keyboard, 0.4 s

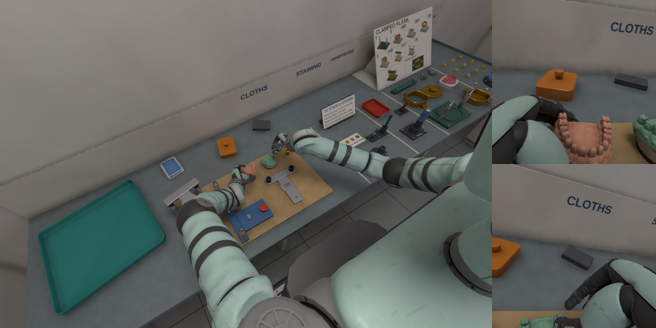R 55 722 596, -47 88 1, 1 0 100, 5, tips 13 27 104, 13 52 105, 6 37 62. L -52 801 542, 58 64 50, 65 -1 -76, 51, tips 13 -7 105, 20 -71 105, 5 -70 105. Base. Camera 827, -6 80 59, 100 8 0

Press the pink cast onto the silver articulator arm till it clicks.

R> x1 L> r5 x16 thumb 0 -4 -1 index 0 4 0 middle 0 5 -1
